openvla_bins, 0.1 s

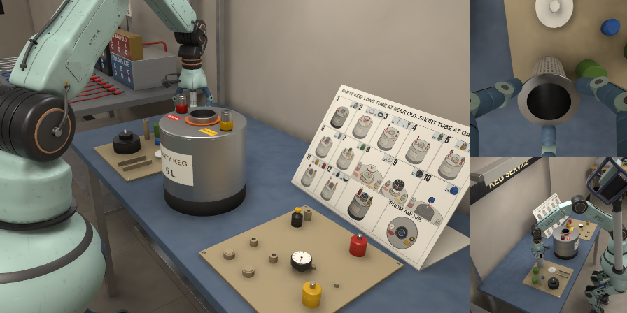R -131 -133 1279, -1 90 44, -11 -44 89, 67, tips 0 -41 147, 36 21 147, -36 21 147. Base. Camera 556, 1 -90 -43

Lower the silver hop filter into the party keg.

128 128 128 128 128 128 91 128 129 127 127 127 128 129 128 127 128 128 128
